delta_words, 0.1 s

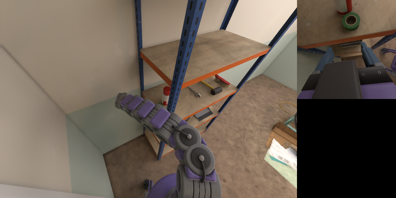R -13 761 596, 62 70 35, 48 0 -87, 76. Base. Head 5 48. Camera 879, 0 75 67, 100 0 0

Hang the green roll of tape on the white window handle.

R right 17 down 5 ccw 4 B500500500
